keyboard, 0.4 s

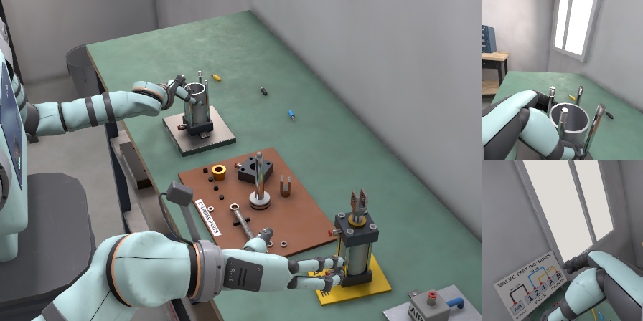R 56 575 552, 56 39 73, 80 -4 -59, 81, tips 13 -10 103, 18 89 104, 3 90 105. L -144 948 1461, 74 59 33, 40 1 -92, 48, tips 13 -9 104, 17 -69 106, 3 -70 105. Base. Camera 1066, -2 62 78, 100 3 0

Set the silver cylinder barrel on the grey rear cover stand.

L> f6 x14
